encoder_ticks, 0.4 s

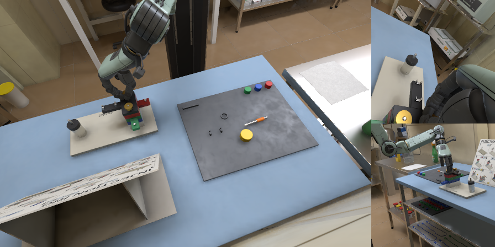R joints -9 14 91 -39 -106 86, 578 -47 132, 1 -1 -100, 5 -100 1, 2, tips 29 49 146, 30 63 147, 13 77 150, -13 52 67. Torso joints 839. Base. Camera 936 246 600, -51 -14 -85, -20 98 -4
1943,2209,3084,1607,848,3026,2,29,49,146,30,63,147,13,77,150,-13,52,67,839,0,0,2048

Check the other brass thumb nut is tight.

1944,2207,3088,1609,839,3022,14,11,40,147,30,66,147,11,79,151,-13,52,67,839,0,0,2048
